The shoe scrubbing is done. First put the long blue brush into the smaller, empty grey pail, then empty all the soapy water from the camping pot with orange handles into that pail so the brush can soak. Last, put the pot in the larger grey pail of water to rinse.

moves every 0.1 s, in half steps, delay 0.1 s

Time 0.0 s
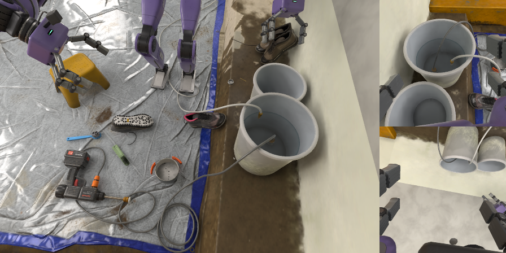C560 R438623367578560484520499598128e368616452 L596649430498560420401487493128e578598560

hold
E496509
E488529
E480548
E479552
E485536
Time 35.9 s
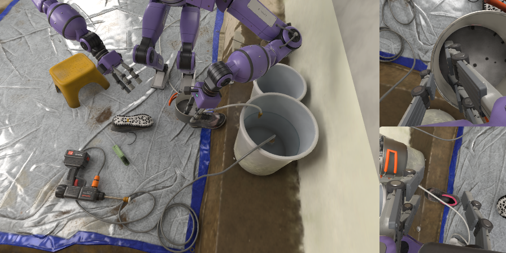C560 R437709423564557449440579514070e338638503 L511704382466594490472500596019e599653435

L580466554502488500500e551442591
L580470554502488500500e541466605
L580474552502486500500
L582478552502484500500
L586480552502482500500
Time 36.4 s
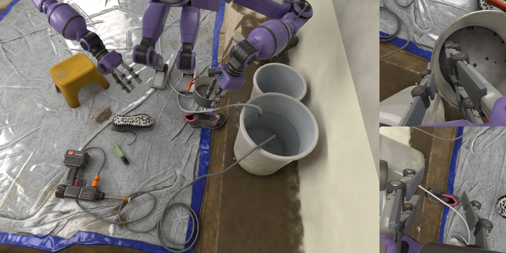C560 R437709423564558449440579514070e338638503 L532695397467593487462499592019e611642462

L588482551502480500500
L588486551502480500500
L587490549502478500500
L587492549502478500500
L589494549502476500500
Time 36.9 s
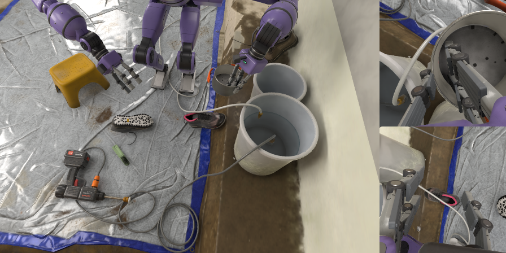C560 R437709423564558449440579514070e338638503 L556691411469593481445498584019e610644496

L591498549502474500500
L591502547502472500500
L593504545500470500500
L593506545500470500500
L591510543502468500500
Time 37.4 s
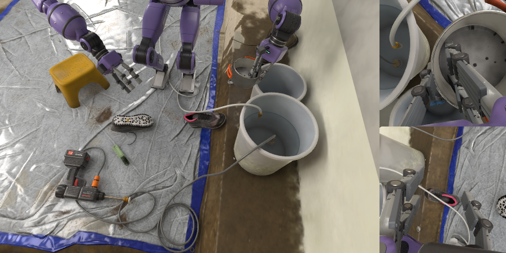C560 R437709423564558449440579514070e338638503 L581691424474593474426498567019e600643521

L591512541502466500500
L589514539502464500500
L587514537502464500500
L585516532500464500500
L581518528500464500500
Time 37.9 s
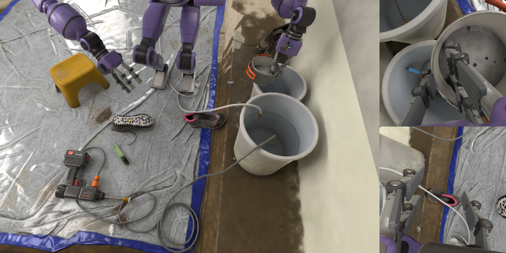C560 R437709423564558449440579514070e338638503 L606695434484593468408498540019e591642534

L577520524502464500500e486516508
L573520520502462500500
L568518516500462500500
L562516512500464500500
L558516508500464500500
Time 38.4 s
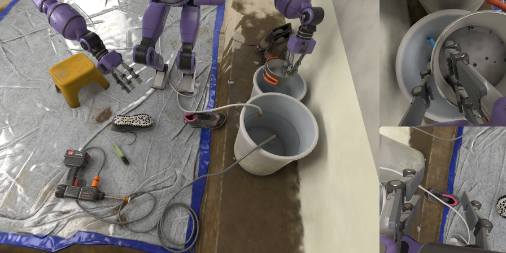C560 R437709423564558449440579514070e338638503 L626701440496593464400498505019e588646536

L556516502500464500500
L550514499500464500500
L540510497500468500500
L530508497500476500500e502518488
L520504497500484500500e502514490
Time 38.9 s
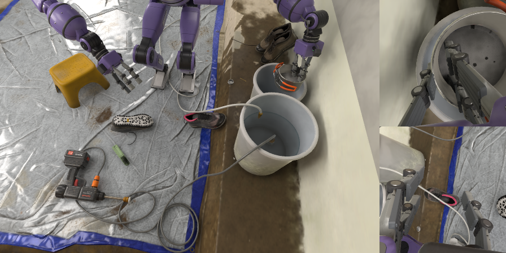C560 R437709423564558449440579514070e338638503 L640705440508593465404498473019e589649533

L512502498500492500500e502504496
hold
hold
L498496500
hold
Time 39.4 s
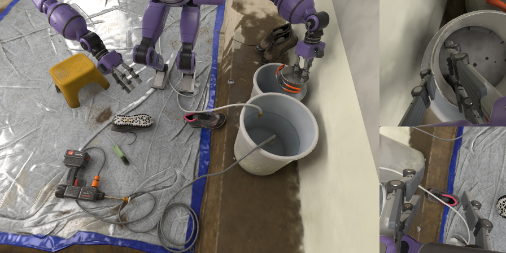C560 R437709423564558449440579514070e338638503 L642706440510593465405498468019e589651532

L500498500498500502500
hold
L500496500498500498500
L500494498498502494500
L502490496494506486500
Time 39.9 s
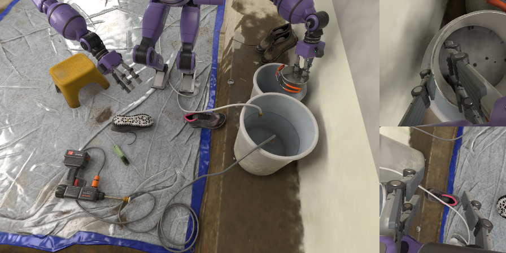C560 R437709423564558449440579514070e338638503 L642705440511593464405499468019e589651532

L504486494491508480500
L502482492489510476500
L502480488487512472500
L500478488487512470500
L498476488487512470500
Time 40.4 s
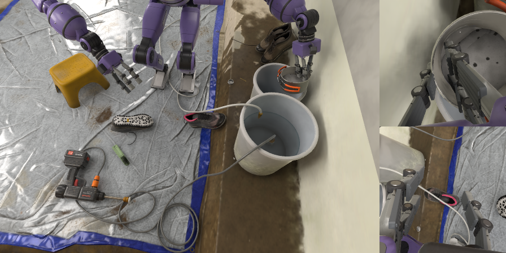C560 R437709423564558449440579514070e338638503 L643701437528584454405519476019e583653537

L496476488485514472500
L496478488485514472500
L494478490485512472500
L492478492483512472500
L490478492483514472500
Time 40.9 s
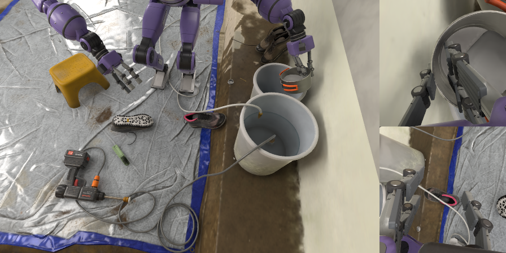C560 R437709423564558449440579514070e338638503 L642695434543567440411542483019e572659542

L490480494483514472500
L488482496481512475500
L486482496481512475500
L484482498481512475500
L482484501481514475500
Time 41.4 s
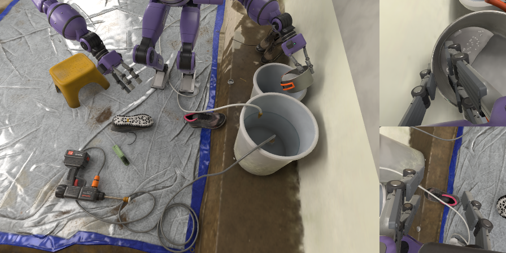C560 R437709423564558449440579514070e338638503 L638690432550542424423562484019e559664547

L484484502479514475500
L484486504479512475500
L484488506479512477500
L484488508479512477500
L484490510477514477500
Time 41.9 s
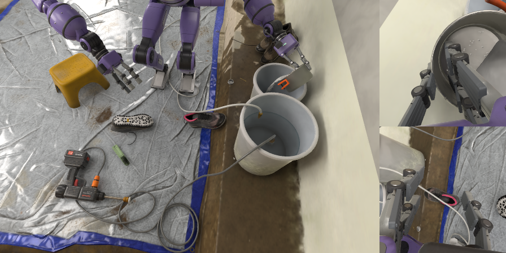C560 R437709423564558449440579514070e338638503 L634687433547513413438576478019e560651554

L482490511477514477500
L482492513477512479500
L482494513475512479500
L482496513473514479500
L482496515473512479500
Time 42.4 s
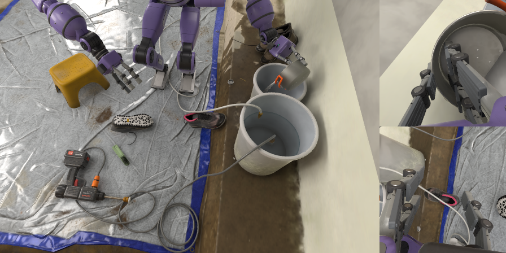C560 R437709423564558449440579514070e338638503 L629685437536484408452581467018e569645552

L484494516473512479500
L485496518473512481500
L487498518475512483500
L488498514478510487500
L492498510482506491500e515518478
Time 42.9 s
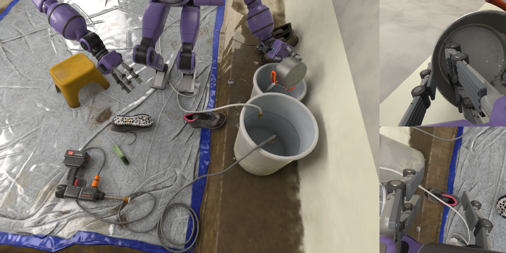C560 R437709423564558449440579514070e338638503 L624684442519457412462580453018e571654546

L496500506488502494500e516508484
L498500502496502496500
hold
L502498500
hold
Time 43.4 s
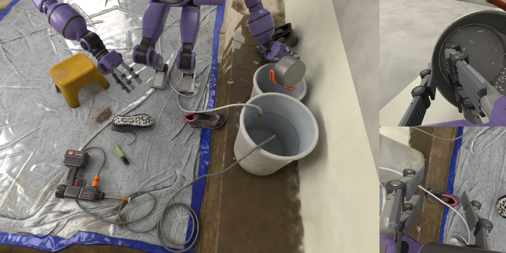C560 R437709423564558449440579514070e338638503 L623684443515450414464578449018e574657542

hold
hold
L500500500498500500500
hold
hold
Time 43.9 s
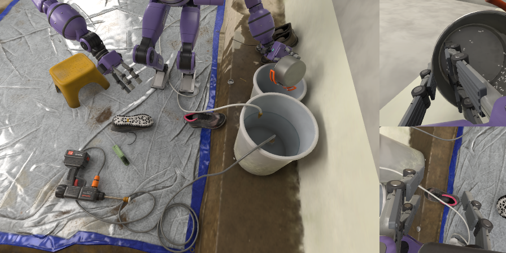C560 R437709423564558449440579514070e338638503 L623684443515450415464578448018e574657542

hold
hold
hold
hold
hold
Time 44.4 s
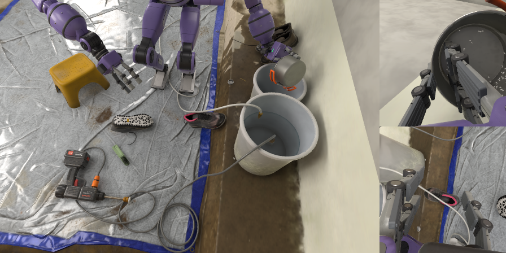C560 R437709423564558449440579514070e338638503 L623684443515450415464577448018e574657542

hold
hold
hold
hold
hold
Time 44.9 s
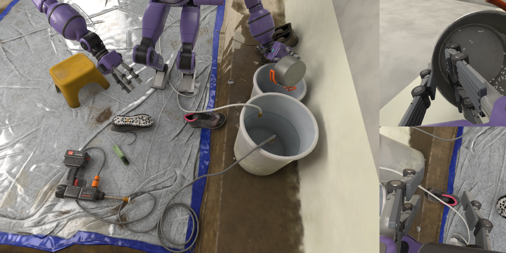C560 R437709423564558449440579514070e338638503 L623684443515450415464577448018e574657542

hold
hold
hold
hold
hold
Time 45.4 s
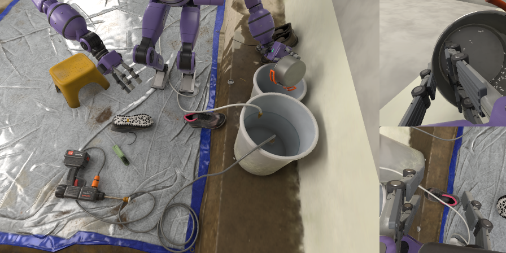C560 R437709423564558449440579514070e338638503 L623684443515450415464577448018e574657542

hold
hold
hold
hold
hold
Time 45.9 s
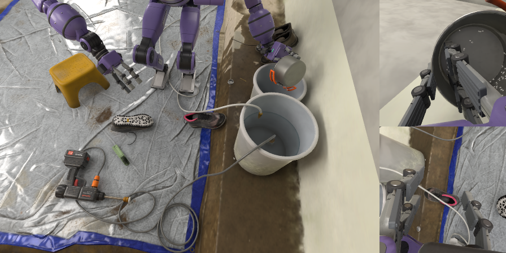C560 R437709423564558449440579514070e338638503 L623684443515450415464577448018e574657542

hold
hold
hold
hold
hold
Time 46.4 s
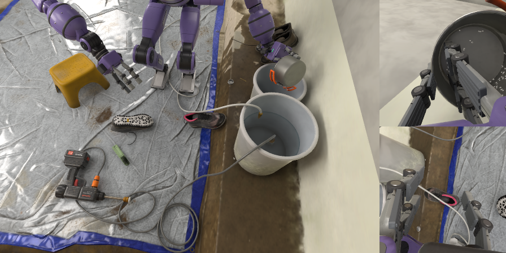C560 R437709423564558449440579514070e338638503 L623684443515450415464577448018e574657542

hold
hold
hold
L504490502500498504500
L510478502500498508500
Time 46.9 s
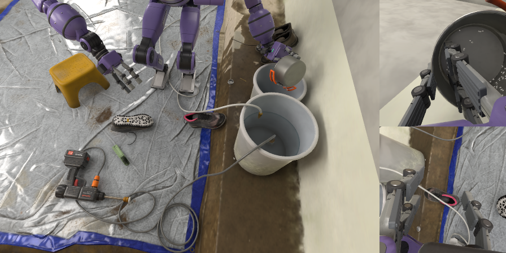C560 R437709423564558449440579514070e338638503 L624684443515450415463577448018e574657542

L518460501498498516500
L524444501499496524500
L528434499501494530500
L532432493501492534500
L530438485501490536500
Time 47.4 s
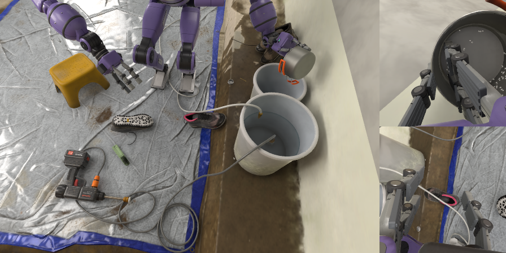C560 R437709423564558449440579514070e338638503 L630670443529455415450568447018e573647548

L525448479501488536500
L521458473503488536500
L517468465503488534500
L513478462505486534500
L511488458507484534500
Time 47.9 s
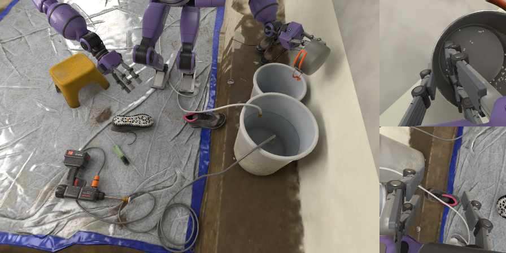C560 R437709423564558449440579514070e338638503 L636658436552472419437551442018e569640553

L503494456507486530500e494538488
L497500454505490528500e541488479
L497506452507490530500e575446474
L497514450511488532500e589434459
L494520448511486534500
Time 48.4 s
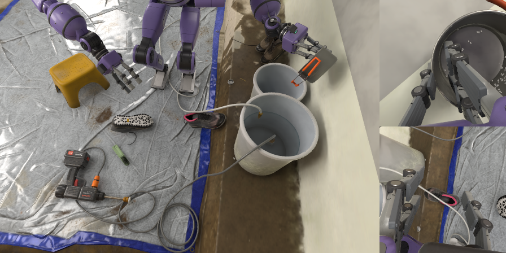C560 R437709423564558449440579514070e338638503 L637658423566495425431536437018e575641550

L490526448511486534500
L489530450513486534500
L487528452513488534500
L485530454513488534500
L485532456515488534500
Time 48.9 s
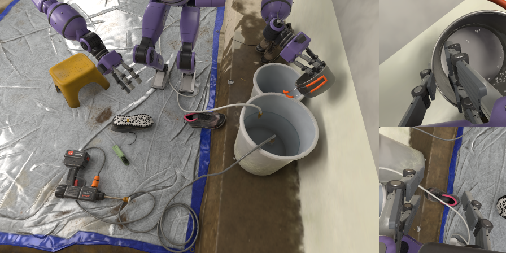C560 R437709423564558449440579514070e339638503 L634666409572526436431522432018e598627532

L481532459515490534500
L481530461515490532500
L479530463515488532500
L477532467517488532500
L477528469517490532500
